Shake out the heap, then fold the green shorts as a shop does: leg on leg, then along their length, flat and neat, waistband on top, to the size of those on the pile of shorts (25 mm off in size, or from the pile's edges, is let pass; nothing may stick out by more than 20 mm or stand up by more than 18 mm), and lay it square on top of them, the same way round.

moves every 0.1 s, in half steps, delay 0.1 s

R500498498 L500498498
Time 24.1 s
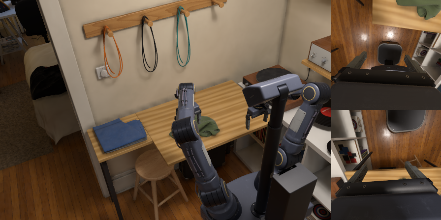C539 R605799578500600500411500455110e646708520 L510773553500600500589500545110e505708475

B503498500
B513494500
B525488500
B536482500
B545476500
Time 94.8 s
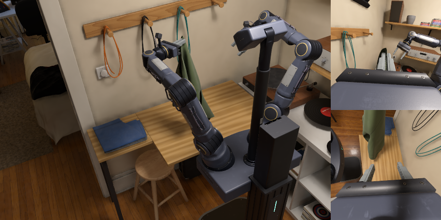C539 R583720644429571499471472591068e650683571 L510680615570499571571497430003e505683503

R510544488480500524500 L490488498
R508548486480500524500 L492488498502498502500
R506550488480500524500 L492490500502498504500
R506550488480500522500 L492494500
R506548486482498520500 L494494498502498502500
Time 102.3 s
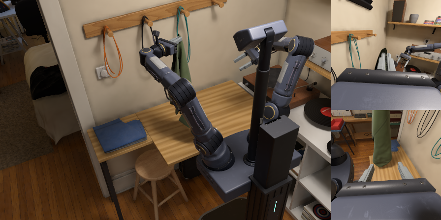C539 R585739640412545484476488596068e645682577 L507678615568500573573501432003e504683504

hold
hold
hold
hold
hold
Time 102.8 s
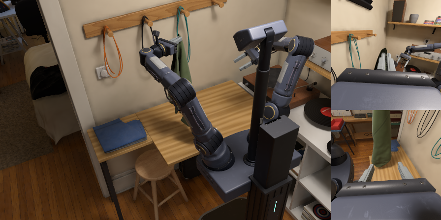C539 R585739640412545484476488596068e645682577 L507678615568500573573501432003e504683504

hold
hold
hold
hold
hold
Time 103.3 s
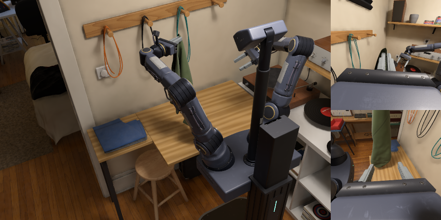C539 R585739640412545484476488596068e645682577 L507678615568500573573501432003e504683504

hold
hold
hold
hold
hold
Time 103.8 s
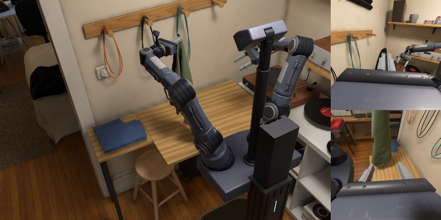C539 R585739640412545484476488596068e645682577 L507678615568500573573501432003e504683504

hold
hold
hold
hold
hold
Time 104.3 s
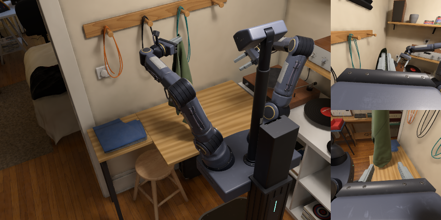C539 R585739640412545484476488596068e645682577 L507678615568500573573501432003e504683504

hold
hold
hold
hold
hold
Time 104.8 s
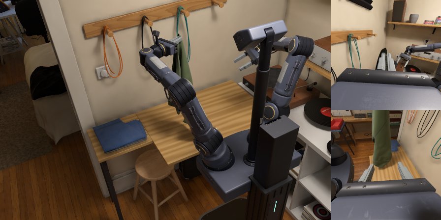C539 R585739640412545484476488596068e645682577 L507678615568500573573501432003e504683504

hold
hold
hold
hold
hold
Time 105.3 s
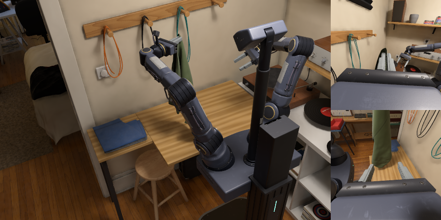C539 R585739640412545484476488596068e645682577 L507678615568500573573501432003e504683504

hold
hold
hold
hold
hold
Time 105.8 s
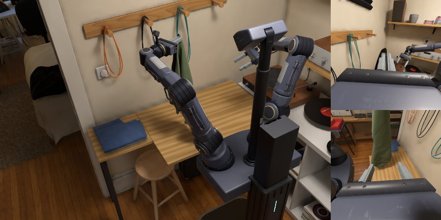C539 R585739640412545484476488596068e645682577 L507678615568500573573501432003e504683504

hold
hold
hold
hold
hold
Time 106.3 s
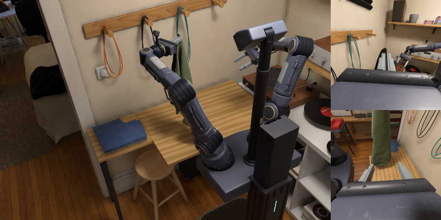C539 R585739640412545484476488596068e645682577 L507678615568500573573501432003e504683504

hold
hold
hold
hold
hold
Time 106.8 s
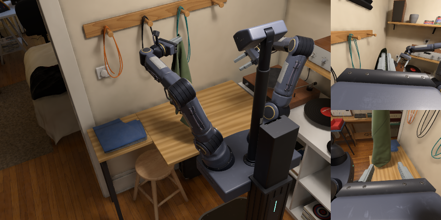C539 R585739640412545484476488596068e645682577 L507678615568500573573501432003e504683504

hold
hold
hold
hold
hold
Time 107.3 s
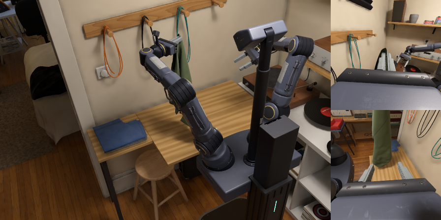C539 R585739640412545484476488596068e645682577 L507678615568500573573501432003e504683504

hold
hold
hold
hold
hold
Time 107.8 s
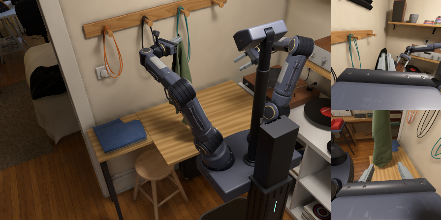C539 R585739640412545484476488596068e645682577 L507678615568500573573501432003e504683504

hold
hold
hold
hold
hold
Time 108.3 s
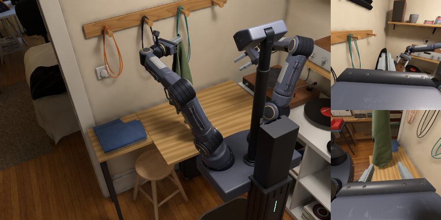C539 R585739640412545484476488596068e645682577 L507678615568500573573501432003e504683504

hold
hold
hold
hold
hold
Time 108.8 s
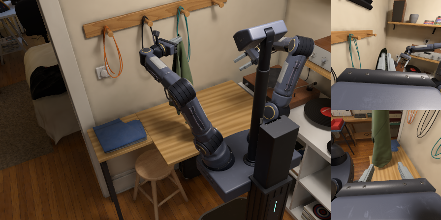C539 R585739640412545484476488596068e645682577 L507678615568500573573501432003e504683504

hold
hold
hold
hold
hold
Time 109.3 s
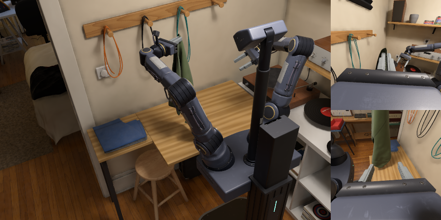C539 R585739640412545484476488596068e645682577 L507678615568500573573501432003e504683504

hold
hold
hold
hold
hold
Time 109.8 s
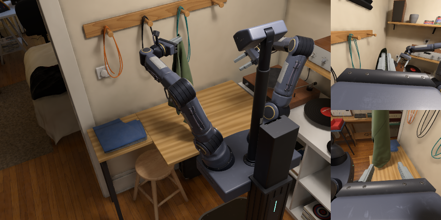C539 R585739640412545484476488596068e645682577 L507678615568500573573501432003e504683504

hold
hold
hold
hold
hold
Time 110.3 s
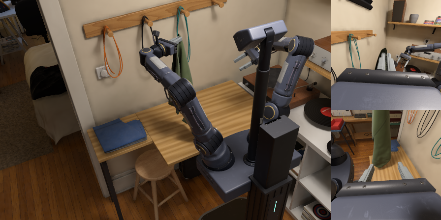C539 R585739640412545484476488596068e645682577 L507678615568500573573501432003e504683504

hold
hold
R502504496500500502500 L504498498498502502500
R502508496498500502500 L506500496498502506500
R500512496498500504500 L510502496496504512500
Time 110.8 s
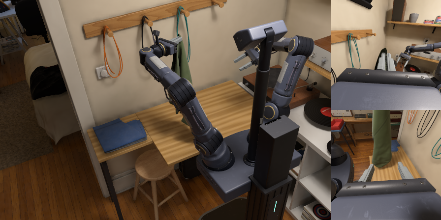C539 R585740640412544483476489597068e644682578 L507678615569503572572502431003e504683504

R500514494498500506500 L514504496496506514500
R500516494496500508500 L514506496494508516500
R500518494496500508500 L514506496494508516500
R500520494496500506500 L514504496494508518500
R500520492498500506500 L514506496494506518500
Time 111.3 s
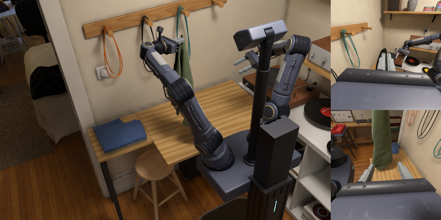C539 R585744639409538482477490597068e642683582 L511680615572517567567508426003e503683506

R500518494498500508500 L514506494494506518500
R500518494496500508500 L514504494494508518500
R500520494496500506500 L514504496492508518500
R500520494496500506500 L514506496492508518500
R502518494496500508500 L514506494494508518500
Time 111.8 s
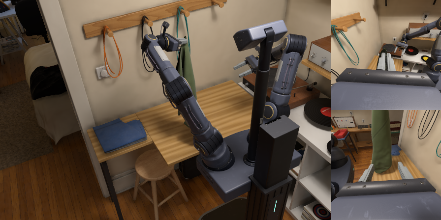C539 R585750638407532481478492597068e640684587 L514682615572534561560513421003e501683509

R500520494496500508500 L514504494494508518500
R500518494498500508500 L512506496494508516500
R500520494498500506500 L512506496494508518500
R500520494496500506500 L512506494494508518500
R500520492496500508500 L514504494494506518500
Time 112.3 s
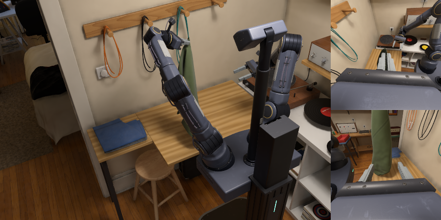C539 R585755637405525480478494597068e637685593 L517684614569549553552517416003e500684513

R500518494496500508500 L514504496494508518500
R500518494496500506500 L512504494494508518500
R500520494496500506500 L510506494492508518500
R500518492498500508500e484512530 L512504494492508518500
R502518494498500508500 L512504496494506516500
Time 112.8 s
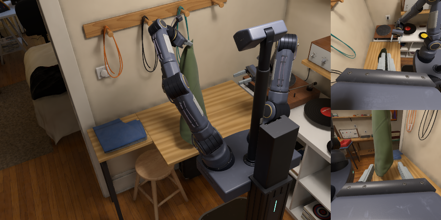C539 R585761636404518480479495598068e634688600 L520686613563563544543519412003e499684519

R500520494496500506500 L512506494494508518500
R500520494496500506500 L510504494494508518500
R500518492496500508500 L512504494494508518500
R500518494496500508500 L512504494494508518500
R500518494498500506500 L510504494492506518500
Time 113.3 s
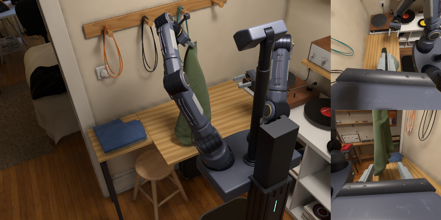C539 R584767635403510479479498598068e632693608 L524688613554577535532520407003e500684525

R500518494498500506500 L508504496494506516500
R500516494498500506500 L508502496494506514500
R500514496498500506500 L508502494496506512500
R500510496 L506500494498504510500
hold
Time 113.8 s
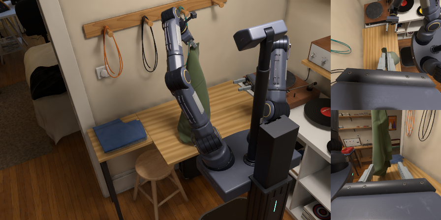C539 R585771634402505479479498598068e631697614 L525689612546584530526519405003e501684530

L500498496
hold
hold
hold
hold
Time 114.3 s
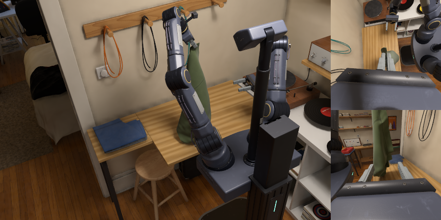C539 R584771634402505479479498598068e631697614 L525689612546584529526519405003e501684530

hold
hold
hold
hold
hold
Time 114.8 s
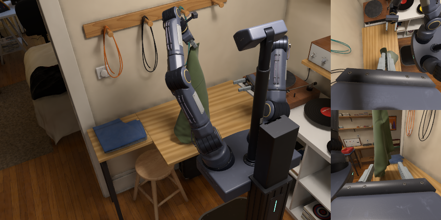C539 R584771634402505479479498598068e631697614 L525689612546584529526519405003e501684530

hold
hold
hold
hold
hold
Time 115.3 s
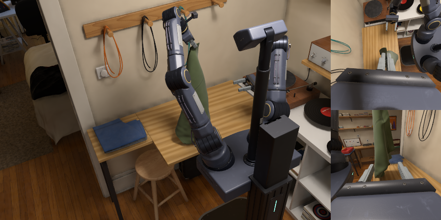C539 R584771634402505479479498598068e631697614 L525689612546584529526519405003e501684530

hold
hold
hold
hold
hold
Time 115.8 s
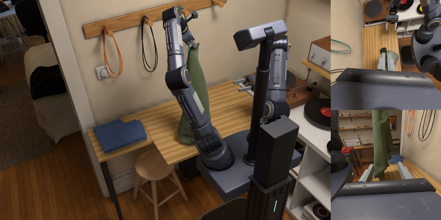C539 R584771634402505479479498598068e631697614 L525689612546584529526519405003e501684530

hold
hold
hold
hold
hold
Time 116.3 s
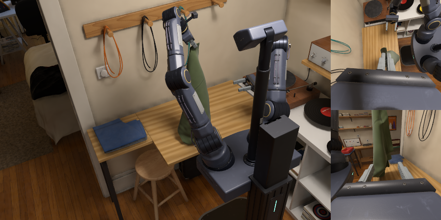C539 R584771634402505479479498598068e631697614 L525689612546584529526519405003e501684530

hold
hold
hold
hold
hold
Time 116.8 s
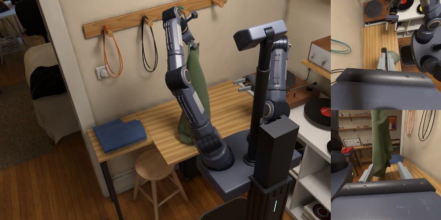C539 R584771634402505479479498598068e631697614 L525689612546584529526519405003e501684530

hold
hold
hold
hold
hold
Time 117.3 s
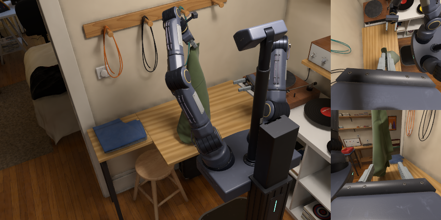C539 R584771634402505479479498598068e631697614 L525689612546584529526519405003e501684530

hold
hold
hold
hold
hold
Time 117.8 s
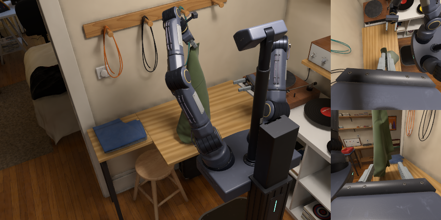C539 R584771634402505479479498598068e631697614 L525689612546584529526519405003e501684530

hold
hold
hold
hold
hold
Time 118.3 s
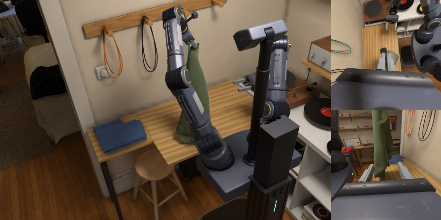C539 R584771634402505479479498598068e631697614 L525689612546584529526519405003e501684530

hold
hold
hold
hold
hold
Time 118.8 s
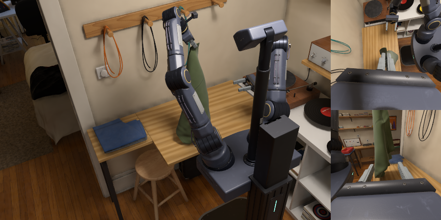C539 R584771634402505479479498598068e631697614 L525689612546584529526519405003e501684530

hold
hold
hold
hold
hold
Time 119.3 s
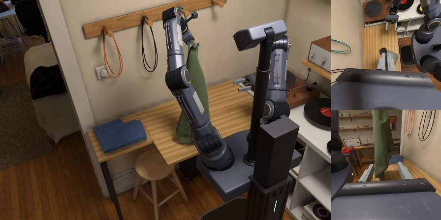C539 R584771634402505479479498598068e631697614 L525689612546584529526519405003e501684530

hold
hold
hold
hold
hold
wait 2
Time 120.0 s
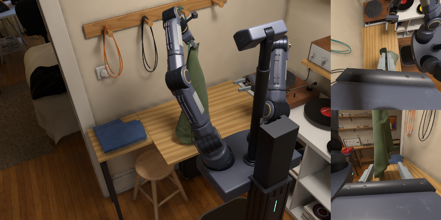C539 R584771634402505479479498598068e631697614 L525689612546584529526519405003e501684530

hold
hold
hold
hold
hold
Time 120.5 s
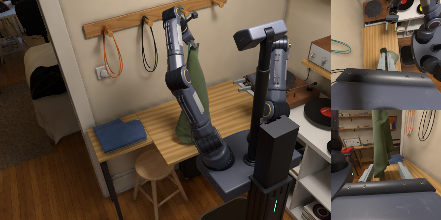C539 R584771634402505479479498598068e631697614 L525689612546584529526519405003e501684530

hold
hold
hold
hold
hold
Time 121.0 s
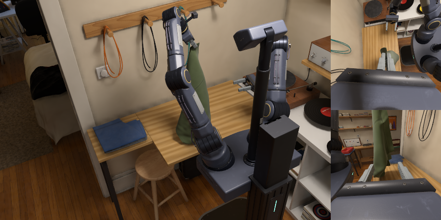C539 R584771634402505479479498598068e631697614 L525689612546584529526519405003e501684530

hold
hold
hold
hold
hold
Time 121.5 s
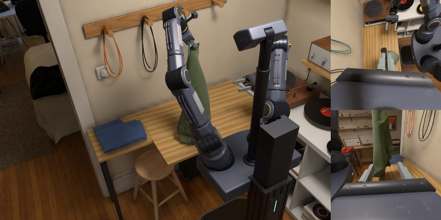C539 R584771634402505479479498598068e631697614 L525689612546584529526519405003e501684530

hold
hold
hold
hold
hold
